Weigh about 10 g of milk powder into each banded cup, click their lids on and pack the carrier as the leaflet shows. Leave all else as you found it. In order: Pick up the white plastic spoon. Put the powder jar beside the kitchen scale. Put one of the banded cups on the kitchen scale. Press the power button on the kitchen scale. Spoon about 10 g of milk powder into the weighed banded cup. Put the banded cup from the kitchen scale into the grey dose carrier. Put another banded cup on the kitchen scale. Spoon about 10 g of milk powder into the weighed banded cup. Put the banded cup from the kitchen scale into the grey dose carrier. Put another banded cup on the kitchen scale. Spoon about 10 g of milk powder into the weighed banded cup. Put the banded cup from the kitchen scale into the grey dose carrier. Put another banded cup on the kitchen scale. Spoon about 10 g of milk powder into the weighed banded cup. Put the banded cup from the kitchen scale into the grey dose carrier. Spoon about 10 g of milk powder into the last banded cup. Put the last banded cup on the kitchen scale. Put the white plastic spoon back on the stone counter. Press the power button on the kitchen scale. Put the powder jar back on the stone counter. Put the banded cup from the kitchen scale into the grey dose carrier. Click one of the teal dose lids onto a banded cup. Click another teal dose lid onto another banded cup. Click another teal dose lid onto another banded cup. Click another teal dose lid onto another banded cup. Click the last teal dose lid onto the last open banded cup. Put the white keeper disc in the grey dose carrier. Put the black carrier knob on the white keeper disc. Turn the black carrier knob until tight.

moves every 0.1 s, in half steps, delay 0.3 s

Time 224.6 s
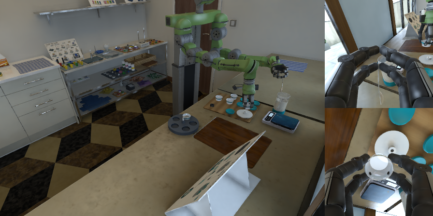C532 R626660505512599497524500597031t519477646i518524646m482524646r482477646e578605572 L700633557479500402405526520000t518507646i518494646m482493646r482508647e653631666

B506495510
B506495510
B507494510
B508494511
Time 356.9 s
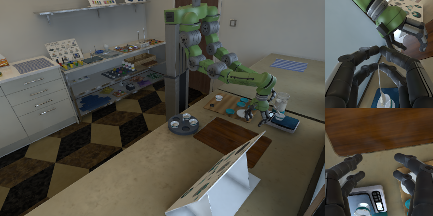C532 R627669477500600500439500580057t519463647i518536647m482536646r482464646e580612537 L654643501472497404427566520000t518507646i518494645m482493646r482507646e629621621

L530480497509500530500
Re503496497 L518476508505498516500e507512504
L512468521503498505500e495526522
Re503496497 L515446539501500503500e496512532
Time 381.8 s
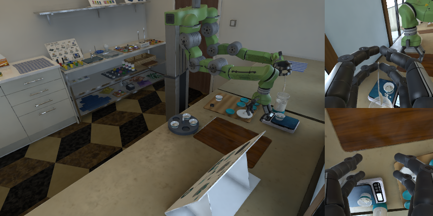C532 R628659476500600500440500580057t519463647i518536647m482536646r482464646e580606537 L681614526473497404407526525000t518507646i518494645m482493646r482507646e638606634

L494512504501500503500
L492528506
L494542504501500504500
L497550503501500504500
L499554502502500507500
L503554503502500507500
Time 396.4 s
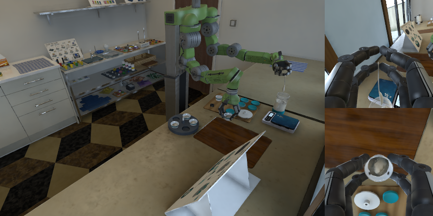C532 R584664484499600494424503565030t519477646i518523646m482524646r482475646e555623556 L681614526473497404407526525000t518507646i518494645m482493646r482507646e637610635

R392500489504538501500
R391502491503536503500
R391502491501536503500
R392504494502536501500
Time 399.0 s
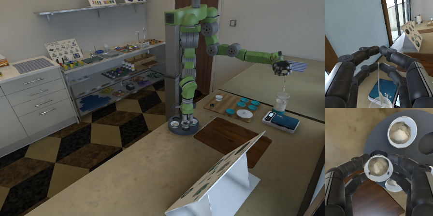C532 R526673480496600500484500599030t519477646i518523646m482524646r482475646e538628555 L681614526473497404407526525000t518507646i518494645m482493646r482507646e637610635

R499516504t499503499i501496499m500493498r500507498
R499508504t500501500i500498500m500498500r500503500
Rt500499500i500501500m500500501r500499500
Rt500499500i500501500m500502500r500498500
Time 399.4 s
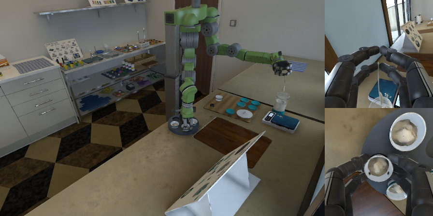C532 R526678480496600499484500599030t519477646i518523646m482524646r482476646e538630555 L681614526473497404407526525000t518507646i518494645m482493646r482507646e637610635

Rt500498500i500502500m500502500r500498500
Rt500498500i500503500m500504500r500498500
Rt500494500i500507500m500507501r500493501
Rt500491500i500511500m500512501r500488501
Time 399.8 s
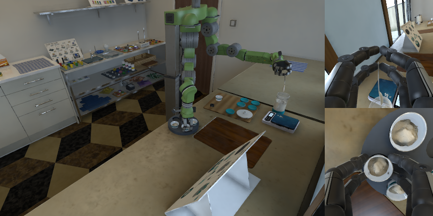C532 R526678480496600499484500599034t519475647i518525646m482525645r482474645e538631555 L681614526473497404407526525000t518507646i518494645m482493646r482507646e637610635

Ri500511500m500513501r500487501
Rt499496500m500513501r500488501
Ri500501500m500511501r500490501
Rm500509502r500493501
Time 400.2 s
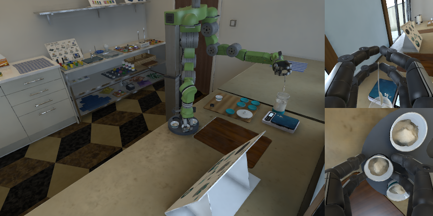C532 R526678480496600499484501599052t519467647i518534646m482531645r482467646e538631555 L681614526473497404407526525000t518507646i518494645m482493646r482507646e637610635

Ri500498500m500509502r500503500
Rr500506500
Rr500507500
Rm500509502r500504500
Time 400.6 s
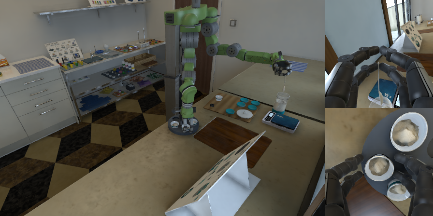C532 R526678479496600499484500599054t518466647i518536646m482535646r482459647e538630555 L681614526473497404407526525000t518507646i518494645m482493646r482507646e637610635

hold
L501498504
R500496506m500509502 L508498513502496501500
R500482506 L520496528502494501500
R499460504m500505501 L538494551503490499500
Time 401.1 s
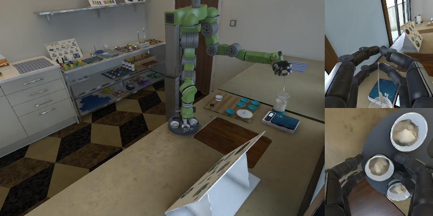C532 R526678479496600499484500599054t518466647i518535646m482535646r482465647e538630555 L681614526473497404407526525000t518507646i518494645m482493646r482507646e637610635

R499442504m500494499 L552492570504486499500
R501450504m500492499 L560494579504484499500
R501466504m500492499 L565498583504482499500
R499484502 L566502581504482499500
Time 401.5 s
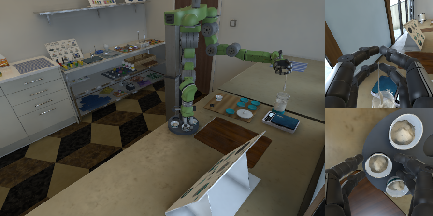C532 R526672480496600499484500599054t518466647i518535646m482543648r482465647e538627555 L687614533479499402406526520000t518507646i518494645m482493646r482507646e637610640

L564504580503482499500
L564502580500482500500
L562504580502482501500
L564502580503482499500
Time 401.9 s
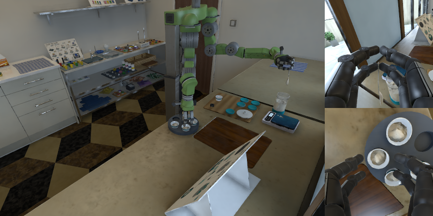C532 R526666480496600499484500599054t518466647i518535646m482535647r482465647e538624554 L702613550492503400404526508000t518507646i518494645m482493646r482507646e638610648

L564504580501482498500
L564506580500482500500
L564506580498482499500
R499498502 L564506580498482499500
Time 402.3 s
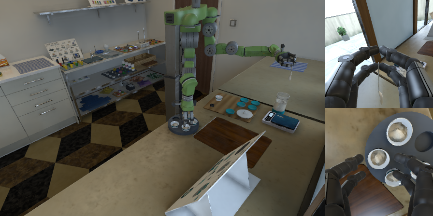C532 R526666480496600499484500599054t518466647i518535646m482535647r482465647e538624554 L717615567506504400404526496000t518507646i518494645m482493646r482507646e640611655

L564506580498480499500
L564504580496480499500
L564506580494482498500
L563506578494482498500
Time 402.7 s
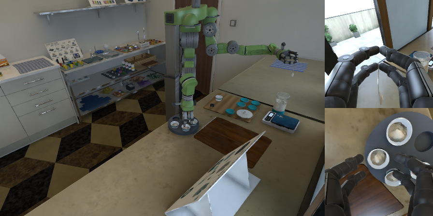C532 R526666480496600499484500599054t518466647i518535646m482535647r482465647e538624554 L731616584519503402405526483000t518507646i518494645m482493646r482507646e644611661

L556506571494482498500
L543504554496486499500
L527502534498492499500
L511500516
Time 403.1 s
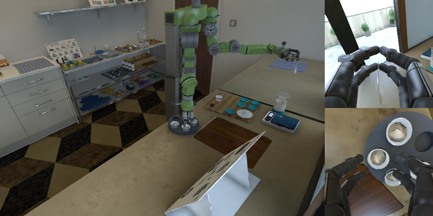C532 R526666480496600499484500599054t518466647i518535646m482535647r482465647e538624554 L746618601532499405409527469000t518507646i518494645m482493646r482507646e650611666

L501500504500498500500
L497498501
hold
hold
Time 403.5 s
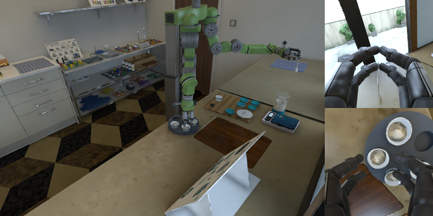C532 R526666480496600499484500599054t518466647i518535646m482535647r482465647e538624554 L752618608536497407410526465000t518507646i518494645m482493646r482507646e652610668

hold
L498500499
hold
hold
hold
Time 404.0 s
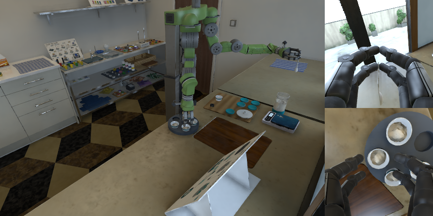C532 R526666480496600499484500599054t518466647i518535646m482535647r482465647e538624554 L751618607537497407410526464000t518507646i518494645m482493646r482507646e652610668

B498496504
B494486514
B488472528
B483460541
B480452548
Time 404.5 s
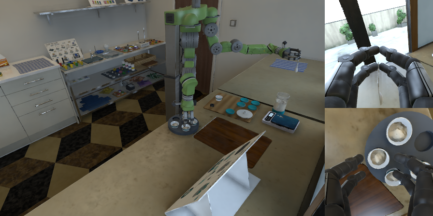C532 R527666479496600499483500599054t518466647i518535646m482535647r482465647e537624553 L751619609537497407411526463000t518507646i518494645m482493646r482507646e649610668

B479449551
B480451549
B483460540
B488472528
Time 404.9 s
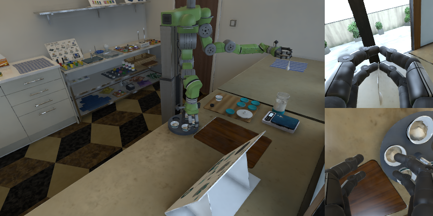C532 R530666466496600499471500596054t518466647i518535646m482535647r482465647e532624538 L737618622549497413416527453000t518507646i518494645m482493646r482507646e627610668

B495487514
hold
hold
hold
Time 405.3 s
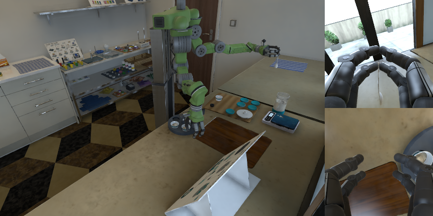C532 R535667453497600499461500592054t518466647i518535646m482535647r482465647e530624529 L723618631558498418422527444000t518507646i518494645m482493646r482507646e613610667

hold
hold
hold
hold
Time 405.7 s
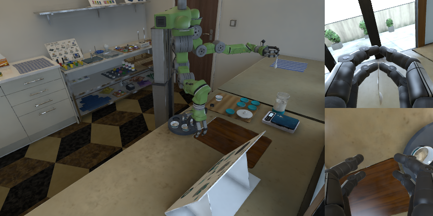C532 R537666455496600498460500592054t518466647i518535646m482535647r482465647e530624529 L726619633558497419422526443000t518507646i518494645m482493646r482507646e613610667

hold
hold
hold
hold
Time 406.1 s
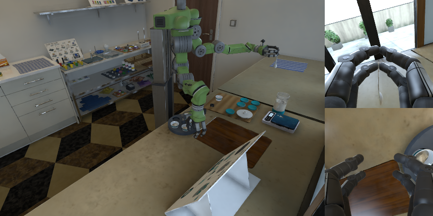C532 R536667454497600498460500592054t518466647i518535646m482535647r482465647e530624529 L724618632558498418422527444000t518507646i518494645m482493646r482507646e613610667

hold
hold
hold
hold
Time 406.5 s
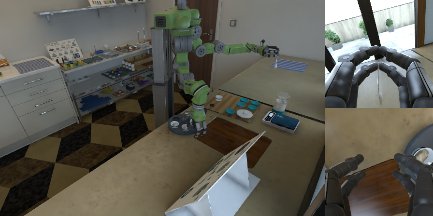C532 R536666455496600498460500592054t518466647i518535646m482535647r482465647e530624529 L725618632558497418422526444000t518507646i518494645m482493646r482507646e613610667

R511498512500496500500t500498500i500501500m500502500r500498500
R528496524500488500500
R549494542500480500500
R570492557503474499500i500501500
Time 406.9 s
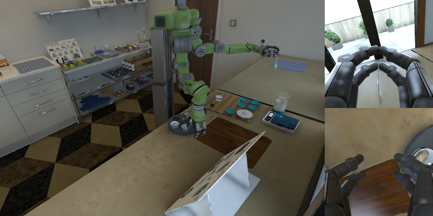C532 R537666455496600498460500592054t518466647i518535646m482535647r482465647e530624530 L725618632558498418422526444000t518507646i518494645m482493646r482507646e613610667

R582490565503470499500
R583490566503466499500
R583492568503466499500e511502535
R583492568503468499500e511504529
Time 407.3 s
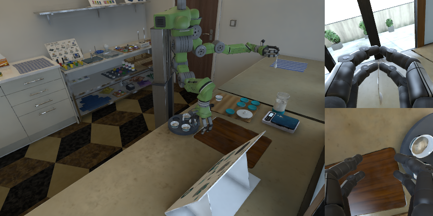C532 R549665464497600498446500584056t518464647i518536646m482536647r482464647e533624538 L725618632558497419422526444000t518507646i518494645m482493646r482507646e613610667

R583492566503468499500e513498523
R585492566503466499500e515496518
R585492566503466499500e516502514
R583492568503468499500e520502509
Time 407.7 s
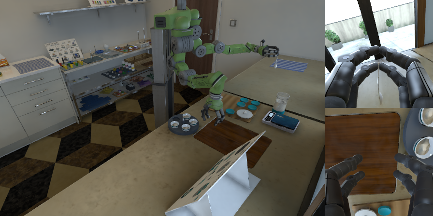C532 R568663479497600498427499568056t518464647i518536646m482536647r482464647e535624545 L725618632558497419422526444000t518507646i518494645m482493646r482507646e613610667

R582490570503468497500e520496509
R579492573503468497500e522494509
R575494578503466499500e522498509
R568498582503466499500
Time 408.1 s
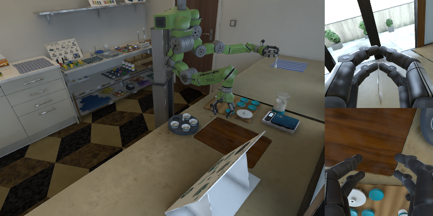C532 R587662493497600498412498548056t518464647i518536646m482536647r482464647e539624548 L725618632558497419422526444000t518507646i518494645m482493646r482507646e613611667

R561498590503466497500
R551500593503466497500
R534504600503466499500
R516506604503466499500
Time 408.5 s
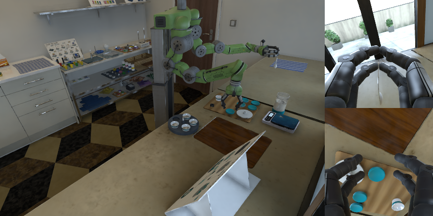C532 R603661510498600499403498525056t518464647i518536646m482536647r482464647e543623551 L725618632558497419422526444000t518507646i518494645m482493646r482507646e613611667

R495508604503466499500
R478510604503466499500
R470510604503466499500
R466510602503468499500
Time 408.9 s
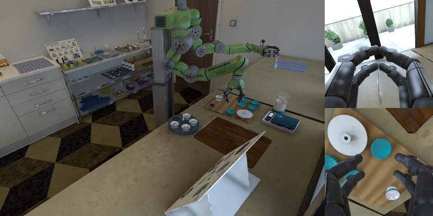C532 R610662532499600499400499499056t518464647i518536646m482536647r482464647e540625557 L725618632558497418422526444000t518507646i518494645m482493646r482507646e613611667

R465512598503468499500
R467512592502470501500
R475508570504478501500
R483506545504486501500
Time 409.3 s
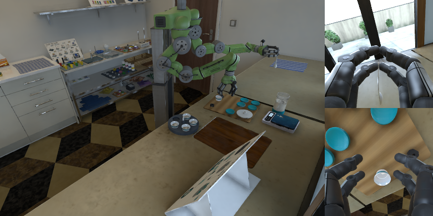C532 R604664555500600499403500474056t518464647i518536646m482536647r482464647e530627561 L725618633558497418422526444000t518507646i518494645m482493646r482507646e613610667

R491504522502492501500
hold
hold
hold
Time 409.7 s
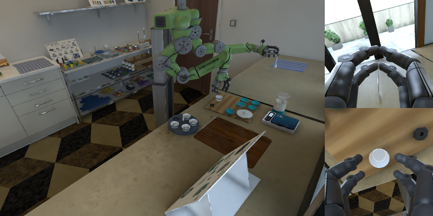C532 R600666569500600499408500460056t518464647i518536646m482536647r482464647e527628561 L725618633558497418422526444000t518507646i518494645m482493646r482507646e613610667

hold
hold
R497500497
R497500495
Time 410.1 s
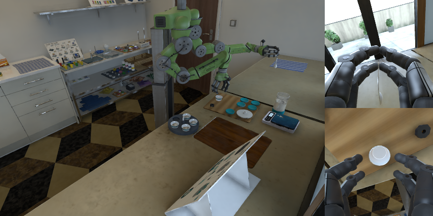C532 R599666569500600500409500459056t518464647i518536646m482536647r482464647e527628561 L725618633558497418422526444000t518507646i518494645m482493646r482507646e613610667

hold
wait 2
R496512499500494500500
R496528499501486498500
R496542499501482498500
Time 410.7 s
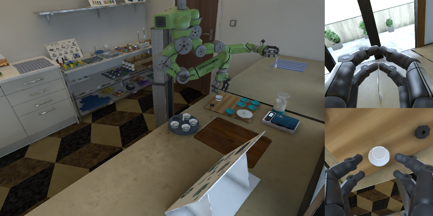C532 R599666568500600500409500459056t518464647i518536646m482536647r482464647e527628561 L725618633558497418422526444000t518507646i518494645m482493646r482507646e613610667

R497548497500484500500
R497544497500490500500
R498532499
R498516499
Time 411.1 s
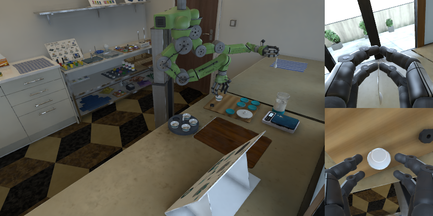C532 R599673568500600500413500450056t518464647i518536646m482536647r482464647e526633561 L725618633558497418422526444000t518507646i518494645m482493646r482507646e613610667

R496504499
hold
Rt500503500i500497500m500497500r500503500
Rt500508500i500492500m500491500r500508500
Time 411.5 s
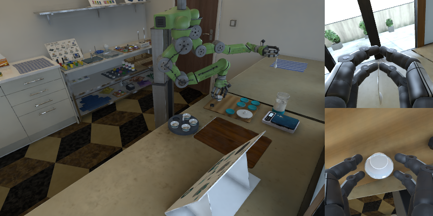C532 R599679568500600500415500448056t518464647i518536646m482536647r482464647e525636561 L725618633558497418422526444000t518507646i518494645m482493646r482507646e613610667

Rt500512500i500488500m500488500r500512500
Rt500511500i500488500m500488500r500512500
Rt500504499i500495499m500494499r500506499
Rt500506498i500491498m500490497r500509497
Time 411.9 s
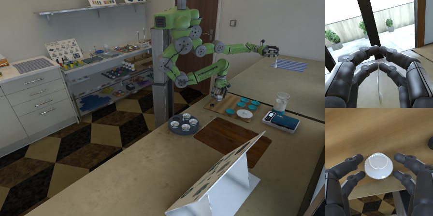C532 R599679568500600500415500448043t518471647i518530646m482530647r482470647e525636560 L725618633558497418422526444000t518507646i518494645m482493646r482507646e613610667

R498498499
R498490499
R498478499
R498466499
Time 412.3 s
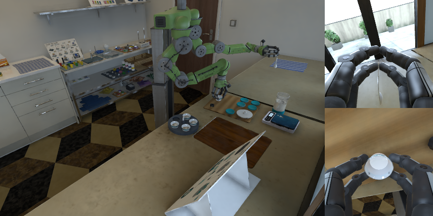C532 R599679568500600500415500448033t518475646i518524646m482525646r482475646e525636561 L725618633558497418422526444000t518507646i518494645m482493646r482507646e613610667

R498456499
R496462499
R496472499
R498486499
